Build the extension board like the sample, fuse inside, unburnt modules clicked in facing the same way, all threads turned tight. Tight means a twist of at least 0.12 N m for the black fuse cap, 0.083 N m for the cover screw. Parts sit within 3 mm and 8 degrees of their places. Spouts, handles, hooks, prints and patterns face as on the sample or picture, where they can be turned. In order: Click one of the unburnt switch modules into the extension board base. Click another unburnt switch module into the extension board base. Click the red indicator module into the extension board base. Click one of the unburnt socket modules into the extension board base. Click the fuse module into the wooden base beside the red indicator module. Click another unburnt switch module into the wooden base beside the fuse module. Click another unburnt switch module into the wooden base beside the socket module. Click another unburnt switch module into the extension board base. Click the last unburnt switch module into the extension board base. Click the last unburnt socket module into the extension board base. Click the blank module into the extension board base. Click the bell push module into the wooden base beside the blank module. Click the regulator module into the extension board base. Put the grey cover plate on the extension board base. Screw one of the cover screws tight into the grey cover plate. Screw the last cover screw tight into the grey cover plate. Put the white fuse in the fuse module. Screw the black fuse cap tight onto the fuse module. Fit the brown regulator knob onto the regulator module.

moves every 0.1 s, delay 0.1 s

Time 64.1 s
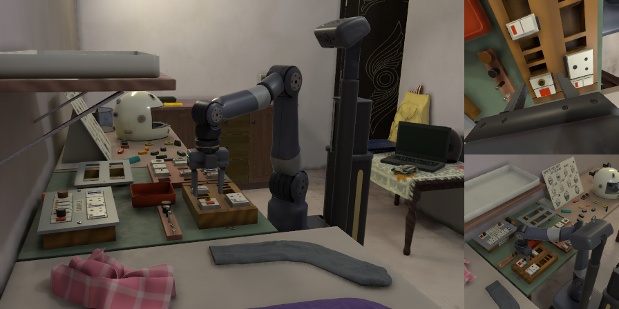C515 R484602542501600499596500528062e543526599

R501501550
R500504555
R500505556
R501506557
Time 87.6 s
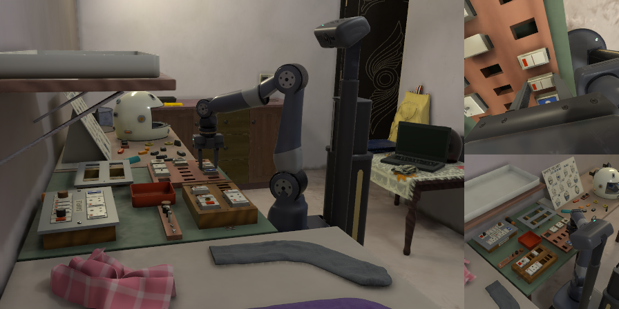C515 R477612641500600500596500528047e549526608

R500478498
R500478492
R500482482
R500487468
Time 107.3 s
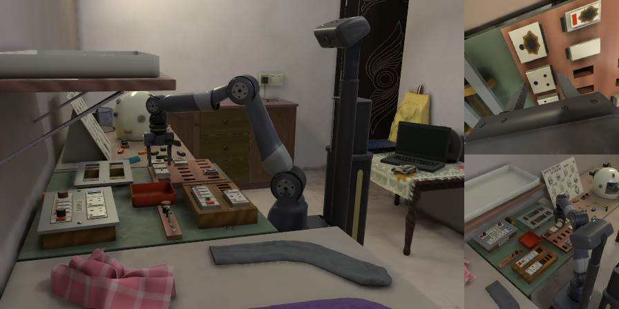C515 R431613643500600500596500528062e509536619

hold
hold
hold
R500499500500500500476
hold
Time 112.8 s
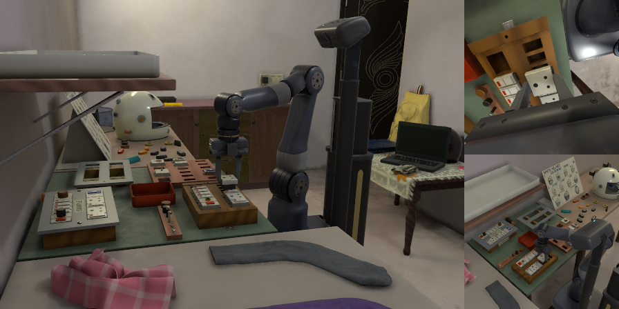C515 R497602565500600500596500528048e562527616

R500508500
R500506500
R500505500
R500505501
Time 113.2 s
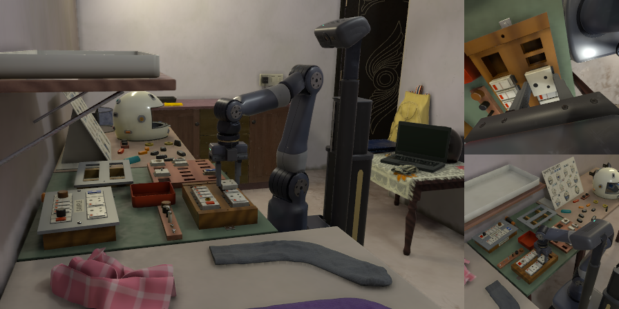C515 R498605565500600500596500528048e562527615

hold
hold
hold
R499504501
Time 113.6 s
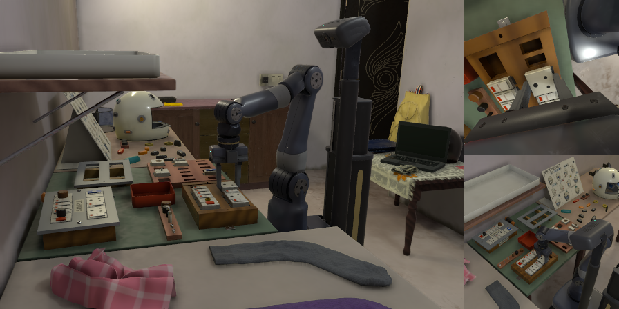C515 R498607565500600500596500528048e562527615

R499508501
R500512501
R500514500
R500516501
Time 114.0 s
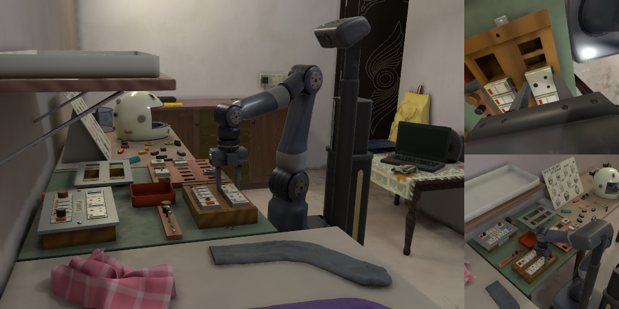C515 R498609565500600499596500528048e561526615

R500520501
R499520501
R499518501
R499515501
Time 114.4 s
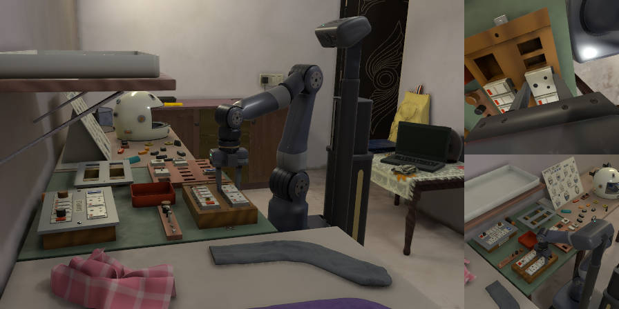C515 R498609565500600499596500528048e561526615

R499511501
R499507501
R499504501500500500514
hold
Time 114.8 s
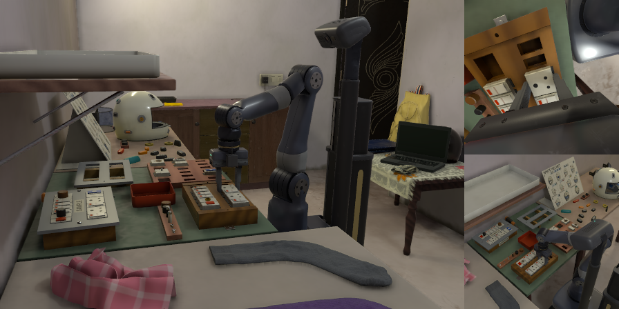C515 R498609565500600499596501528048e561527615

R499503501
hold
hold
hold
R501497501
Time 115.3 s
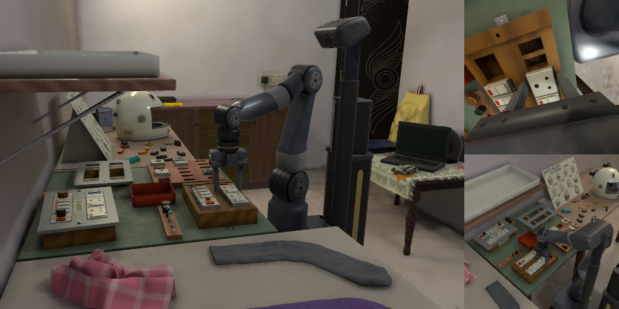C515 R497610565500600499596500528061e561527615

R500492503
R494488511500500500500
R489488521
R483493533
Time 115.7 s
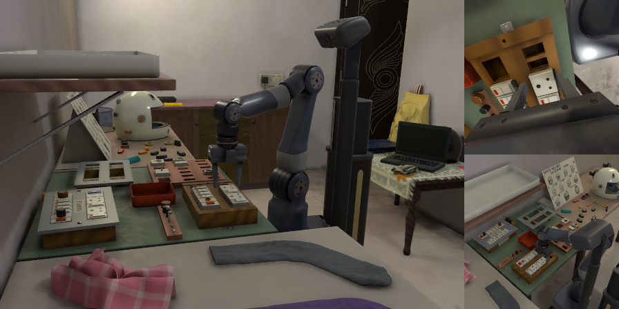C515 R495606569500600499596500528062e563527615

R479498542
R477501546
R477503547
R476503548
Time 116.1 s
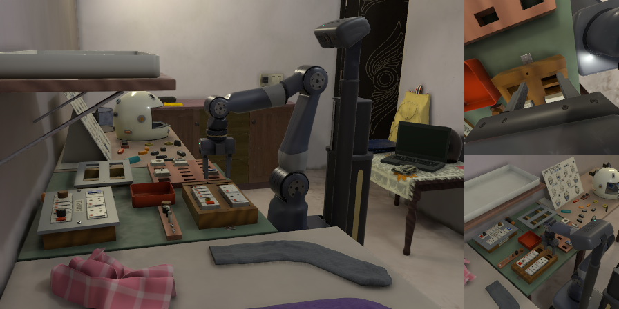C515 R486605588500600499596500528062e564527610

R476503547501501500500
R475503548
R475503548
R476503548
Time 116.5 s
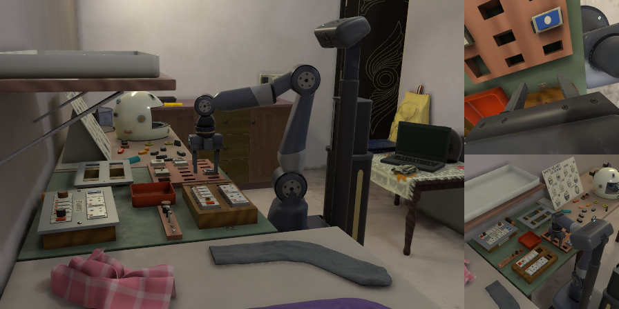C515 R475607609500600499596500527062e556526607

R476503547
R476503547
R475503548
R475503548
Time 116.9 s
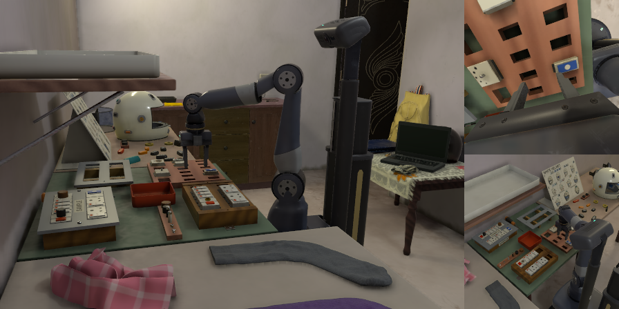C515 R464608629500600499596500527062e543526609

R476503547500500500500
R476503546
R477503545
R480504538
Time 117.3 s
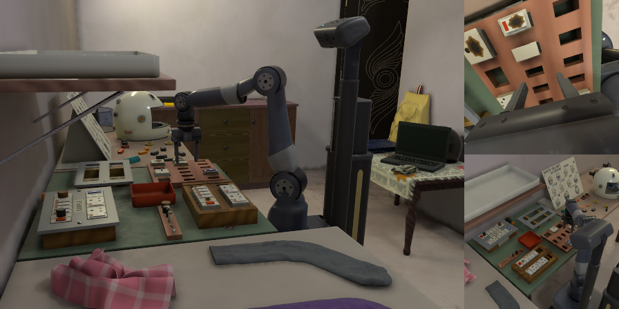C515 R454609649501600498596500527062e529529617

R484505530
R491506518
R496505508
R499503502
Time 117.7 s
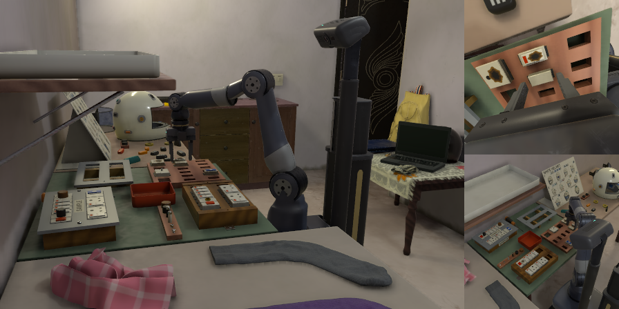C515 R449611658500600499596500527062e522532621

hold
hold
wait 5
R501499499
hold
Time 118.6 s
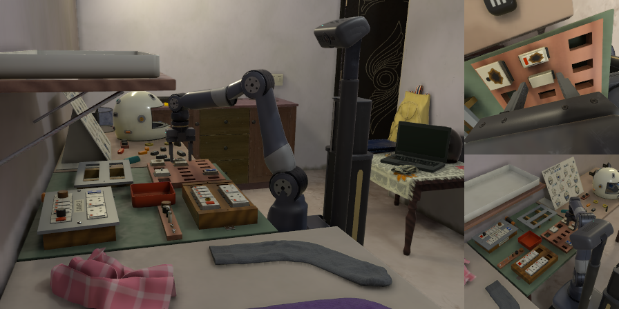C515 R449611658500600499596500527062e522531621

hold
hold
R500504500
R500507500
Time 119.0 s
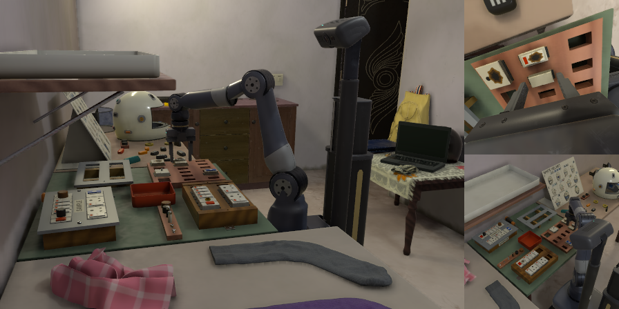C515 R449612657500600499596500527062e522531621

R500508500501499500500
R500506500
R501503500500500500500
hold
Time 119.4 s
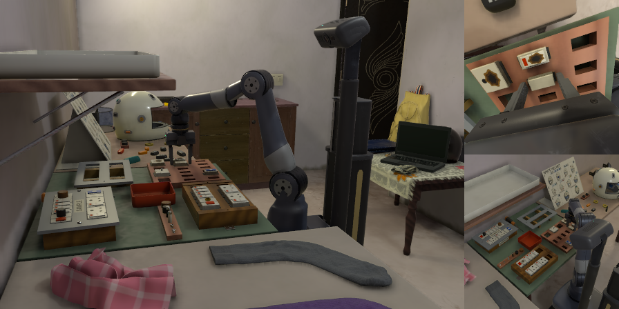C515 R449615657500600500596500527062e521532622

hold
R500500500500500500476
hold
hold
hold
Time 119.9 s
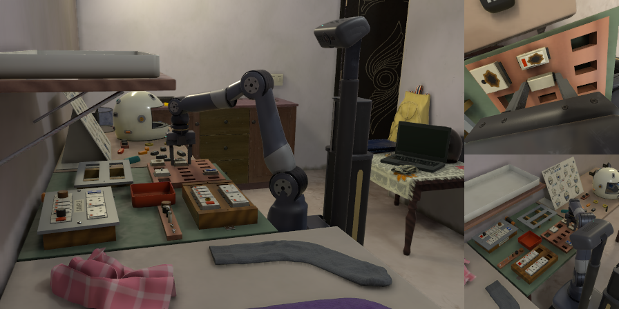C515 R449615658500600500596500527049e521532622

hold
hold
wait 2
R501494500
R501488500
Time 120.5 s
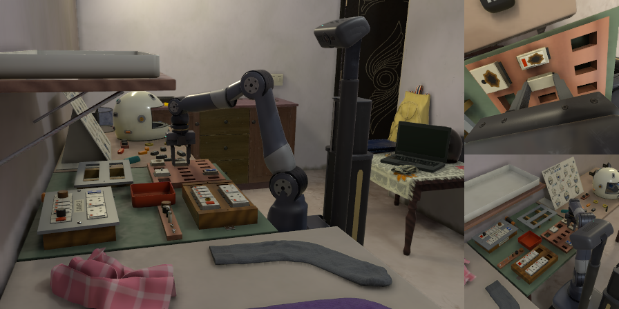C515 R449614658500600500596500527047e522532621

R500482500
R500477499
R505478491
R510482482
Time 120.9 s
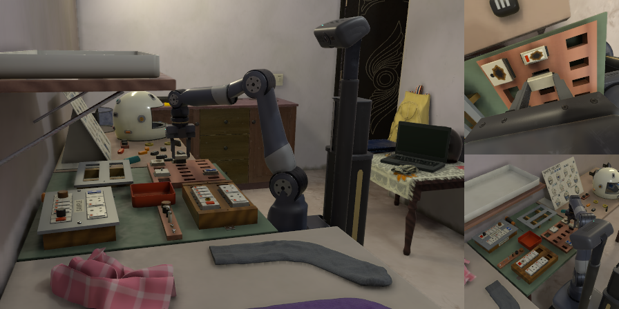C515 R450605656500600500596500527047e524531620

R517488469
R522493460
R525496455
R526497453
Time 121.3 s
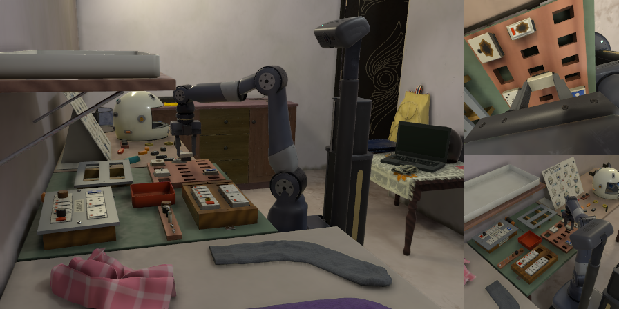C515 R459602640500600500596500527047e536527612

R526497452
R525497453
R525497453
R525497454
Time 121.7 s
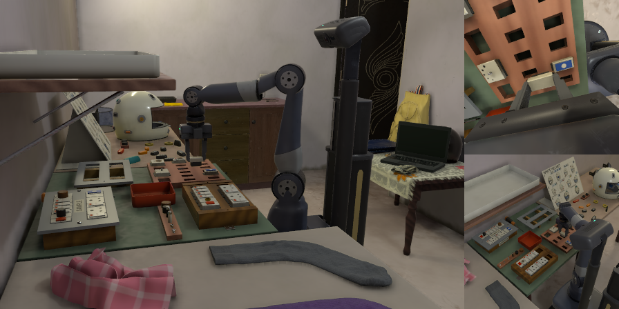C515 R470601620500600500596500527047e551526607

R525498453
R525498453
R525497452
R525497453
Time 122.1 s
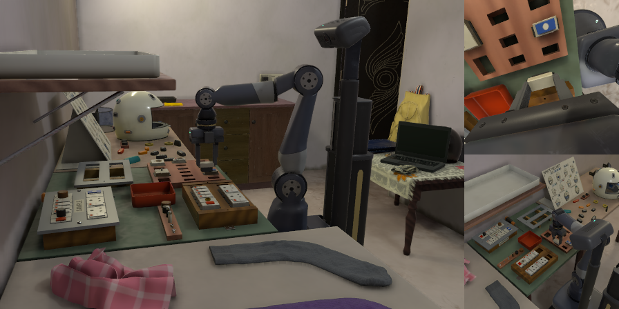C515 R481600599500600500596500527047e563526608

R525497453
R524498455499500500500
R520499461
R515500469
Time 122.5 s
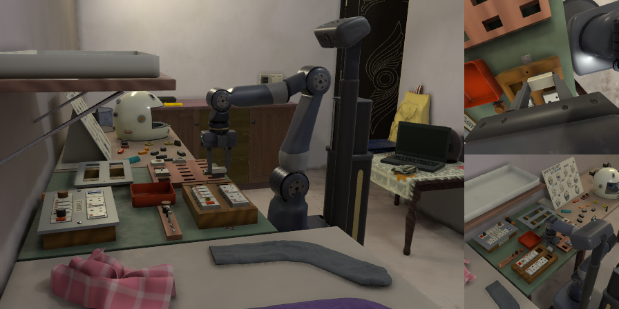C515 R492599581500600500596500527047e568527614

R510502480
R505503490
R502502496
hold
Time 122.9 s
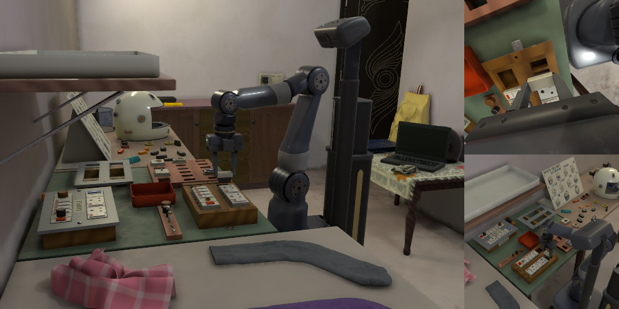C515 R495600575500600499596500527047e567527616

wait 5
R499500501
hold
hold
hold
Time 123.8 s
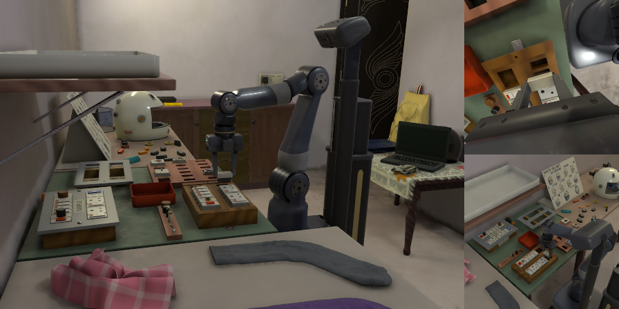C515 R494600575500600499596500527047e567527616

R500503500
R501507500
R501509500
R500509500
R500508500
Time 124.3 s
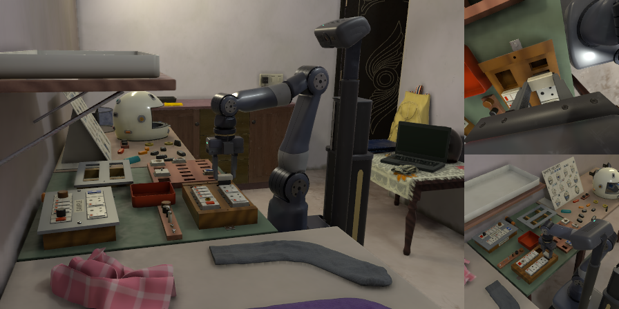C515 R495603575500600499596500527047e566527615

R500506500
R500505501
R500505501
hold
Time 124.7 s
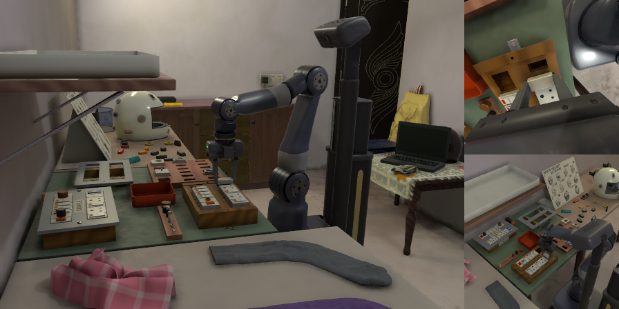C515 R495606574500600499596500527047e566527615

hold
R499506501
R499510501
R499515501
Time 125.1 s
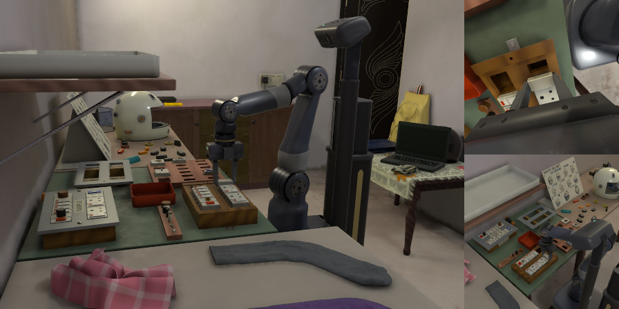C515 R495607574501600499596500527047e565527615

R499517501
R499519501
R499522501501500500500
R499519501
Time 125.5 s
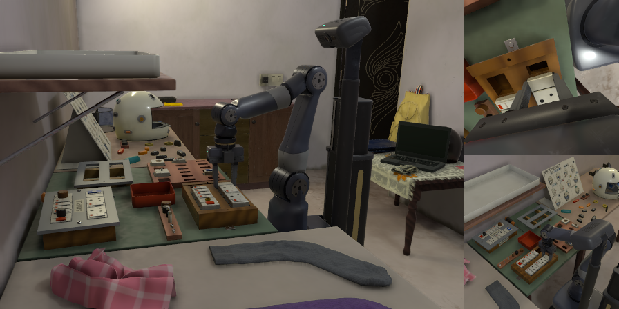C515 R495610574500600499596500527047e565527615

hold
R499515501
R499511501
R499507501
R499504501501500500515
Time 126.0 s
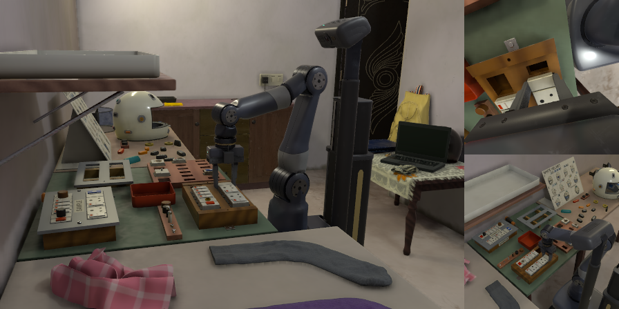C515 R495610574500600499596500527047e565527615

hold
R500503501
hold
hold
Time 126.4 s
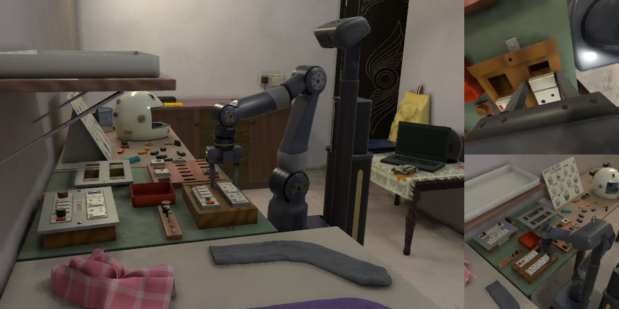C515 R494610574500600500596500527062e564527615

hold
R501497502
R501492503
R498488510
R495488520
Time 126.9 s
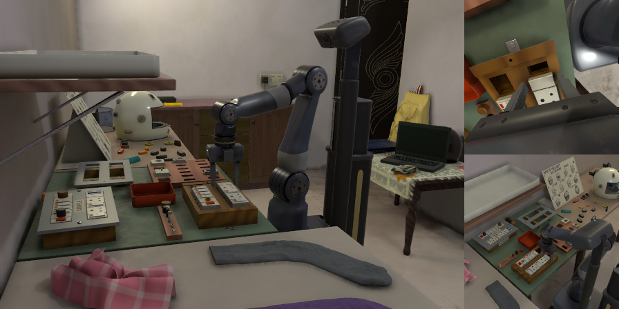C515 R494607576500600500596500527062e566527615

R492493533
R489499542
R488502548
R487504550
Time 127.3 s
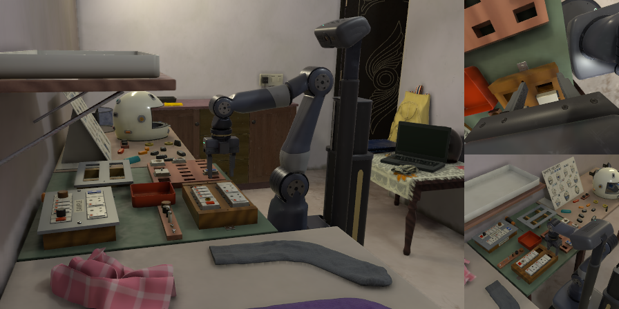C515 R490605593500600499596500527062e570528611

R487505550500499500500
R487505550
R488504550
R488504548
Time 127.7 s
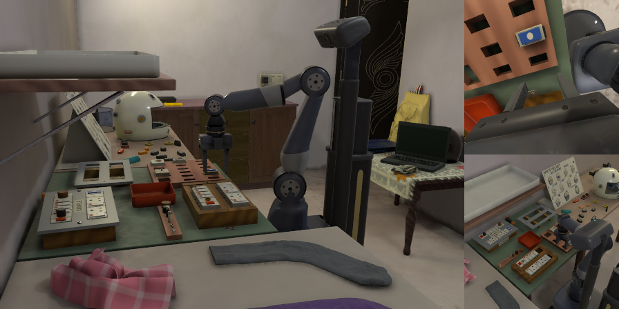C515 R484607614500600499596501528062e565527605

R489505542
R491505533
R495505521
R497505511
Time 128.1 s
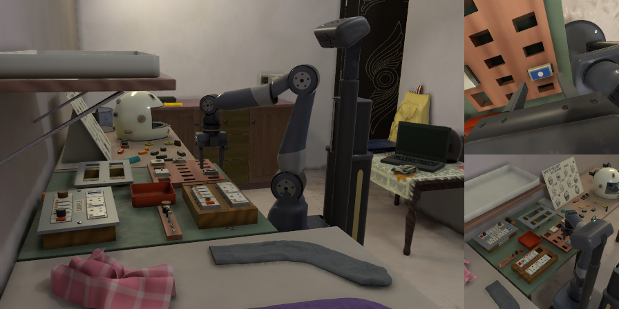C515 R481609629500600499596500528062e558526605

hold
R500501501
R500500501
hold
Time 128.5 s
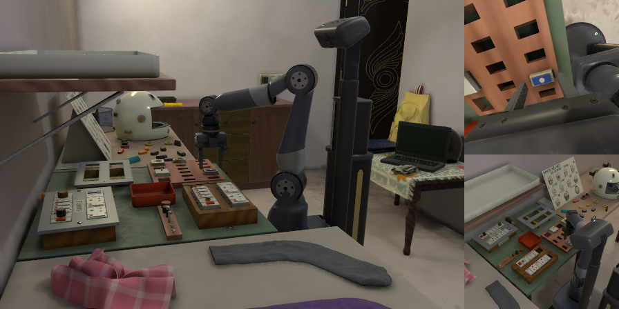C515 R480610630500600500596501528062e557526605

hold
hold
R500505500500500499500
R501510500
R500511500
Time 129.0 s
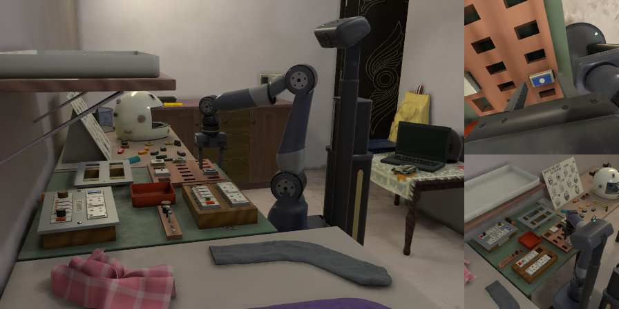C515 R480612630500600500596500528062e556526605

R500508501
R500505500
hold
R500500500
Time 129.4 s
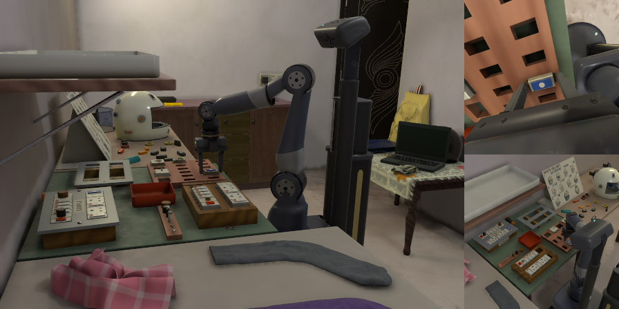C515 R480615630501600500596500528062e555526605

R500499501500501500476
hold
R500500500500500500500
hold
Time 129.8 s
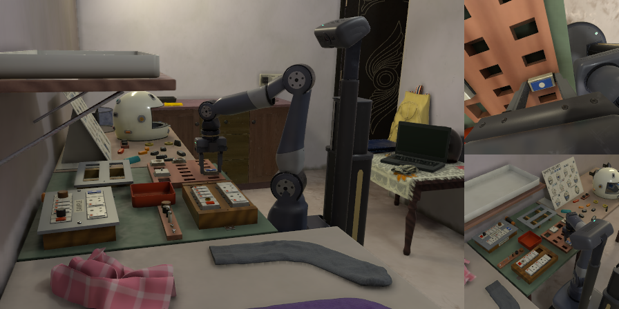C515 R480614630501600500596500527048e555526605

hold
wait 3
R500495500
R500488500
R500481500
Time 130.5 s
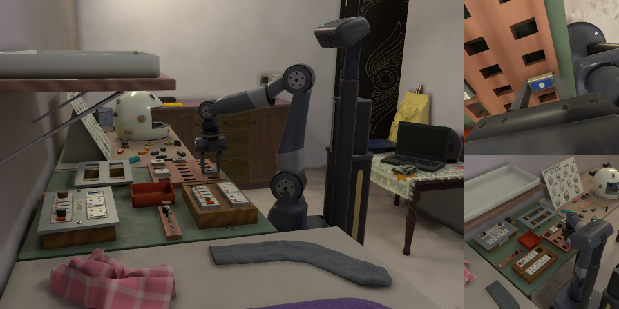C515 R480613630501600500596500528047e556526605

R500477499
R502478490
R505482479
R509487465
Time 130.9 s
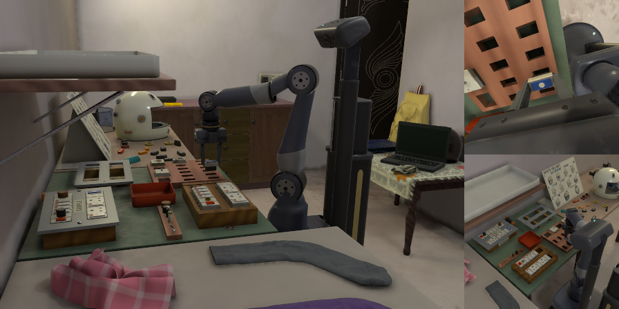C515 R481604627500600500596500528047e561526604

R511491454
R513494448
R513495447
R513496447
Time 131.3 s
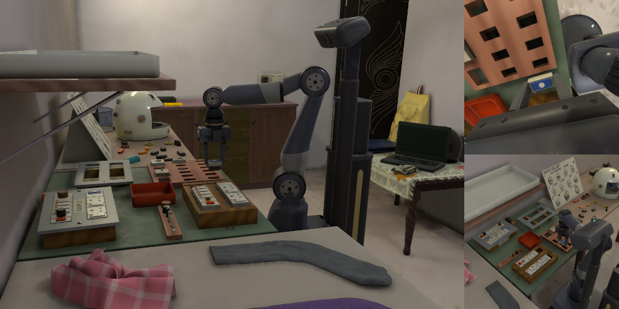C515 R486600607500600500596499528047e570528608

R513496447
R511498455499500500500
R508500463
R505502476
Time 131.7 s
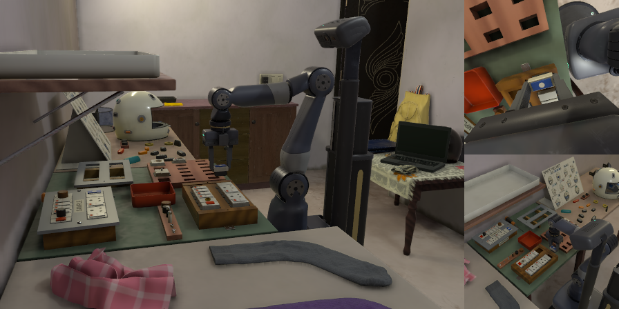C515 R492599586500600500596500528047e570528614

R502504488
R501503496
hold
hold
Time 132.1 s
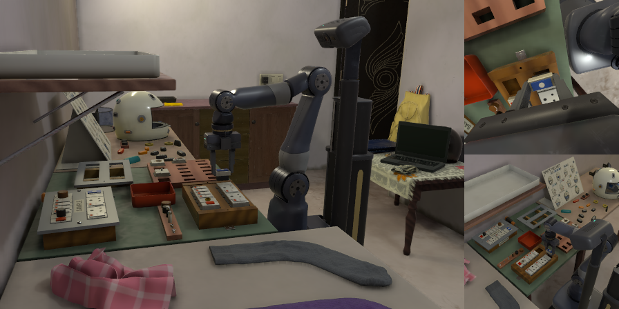C515 R493600581501600500596500528047e569528615

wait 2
R500503501
R500507501
R500509500
R500509500
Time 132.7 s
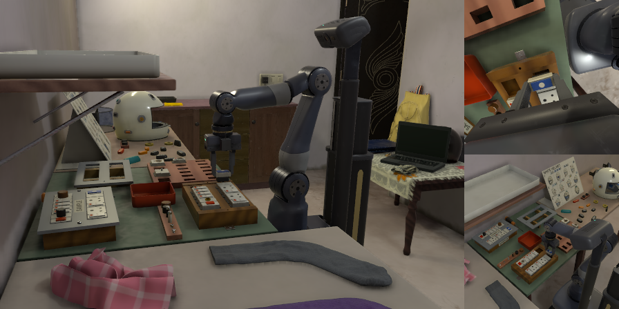C515 R493602581501600499596500528047e568528614

R500507500
R500506501
R500506501
R500505500
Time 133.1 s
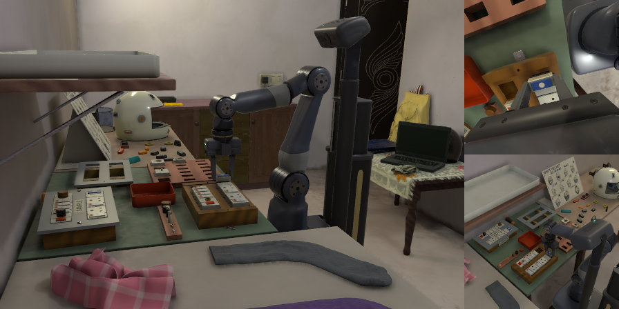C515 R493606581501600499596500528047e568527614

hold
hold
R500506500500500500500
R500511500
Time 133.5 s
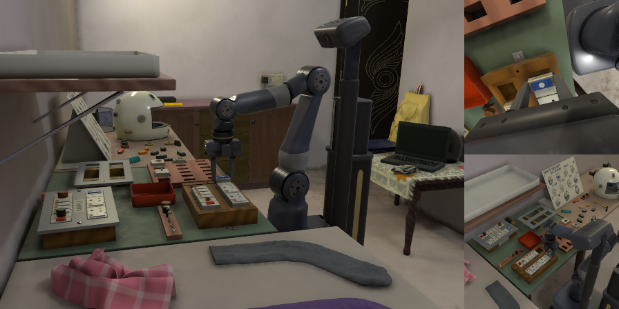C515 R493606581500600500596500528047e568527614

R500515500
R500518500
R500520500
R500522500
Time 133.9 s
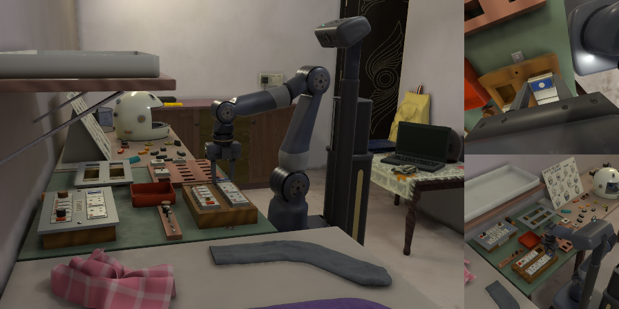C515 R493609581500600500596500528047e567527614

hold
hold
R500515500
R500511500
R500507500
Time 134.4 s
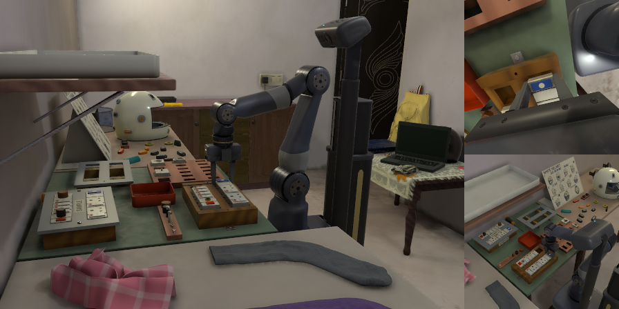C515 R493609581499600499596501528047e567527614

R500504500500500499515
R500503500
hold
hold
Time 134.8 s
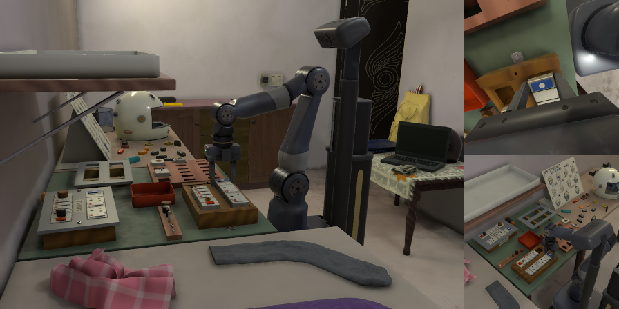C515 R493610581500600500596500528062e567527614

hold
hold
R500494501
R499488502
